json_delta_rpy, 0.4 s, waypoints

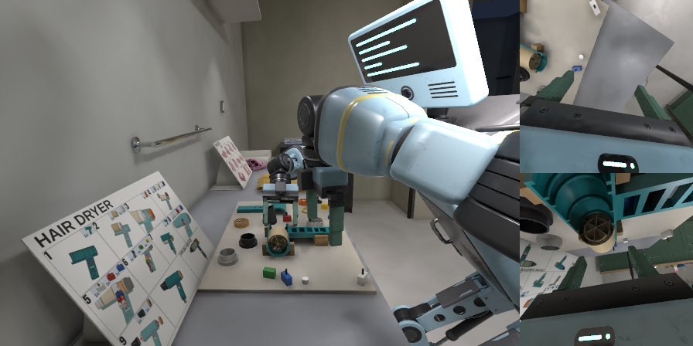R 546 39 101, -8 76 -64, -99 -14 -4, 75. L 430 265 202, -1 0 -100, -34 94 0, 110. Base. Camera 441 748 424, 21 -95 -23, -98 -21 -5

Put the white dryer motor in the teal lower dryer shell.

{"right": {"position": {"x": -35.0, "y": -51.1, "z": 7.0}, "rotation": {"roll": -26.2, "pitch": -12.1, "yaw": 7.8}}, "left": {"position": {"x": -0.1, "y": 0.0, "z": 0.1}}, "base": {"forward": -0.1, "left": -0.2, "turn_left": 0.0}}
